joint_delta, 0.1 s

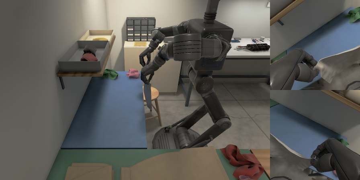R joints 65 46 -74 139 45 -88 93, 345 -85 1013, -9 25 -96, 100 -1 -9, 0, tips 16 42 123, 21 55 125, 4 50 125, -13 48 122, -28 50 109. L joints 113 45 -124 140 51 -64 108, 343 125 1014, -9 -13 -99, -100 2 9, 0, tips 15 -43 123, 21 -55 126, 4 -54 125, -13 -49 122, -28 -51 109. Torso joints 370. Base. Camera 430 1033 1538, -1 -84 -55, -100 1 0

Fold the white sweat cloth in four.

R476518476496456543506500t501510496i500494498m500497498r500500500l500500500 L480458479489468473525500t502490496i499509497m500502499r500500500l500500500 T499
